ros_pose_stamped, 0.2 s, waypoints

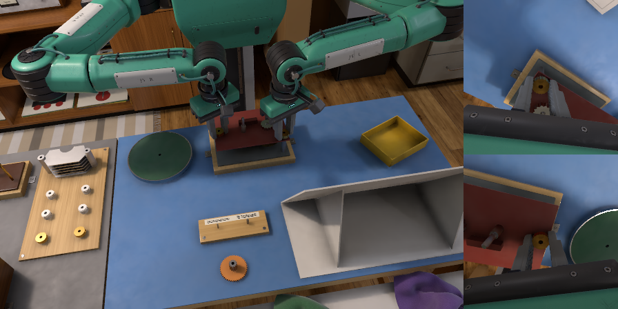R 466 -80 97, 0 -1 -100, 42 -91 1, 23. L 502 82 98, 0 1 -100, 42 -91 -1, 23. Base. Camera 1145 -76 784, -65 2 -76, 12 99 -7
right_pose: {position: {x: 0.4662, y: -0.0796, z: 0.0971}, orientation: {x: 0.976, y: 0.216, z: 0.000, w: 0.004}}
right_gripper: {position: 0.0235}
left_pose: {position: {x: 0.5019, y: 0.0818, z: 0.0984}, orientation: {x: -0.977, y: -0.212, z: -0.001, w: 0.004}}
left_gripper: {position: 0.0235}
base: {forward: 0.0000, left: 0.0000, turn_left: 0.000}

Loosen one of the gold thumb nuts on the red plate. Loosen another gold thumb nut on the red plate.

right_pose: {position: {x: 0.4663, y: -0.0796, z: 0.0973}, orientation: {x: 1.000, y: -0.013, z: -0.001, w: 0.004}}
right_gripper: {position: 0.0385}
left_pose: {position: {x: 0.5009, y: 0.0807, z: 0.0986}, orientation: {x: -0.999, y: 0.039, z: -0.001, w: 0.003}}
left_gripper: {position: 0.0385}
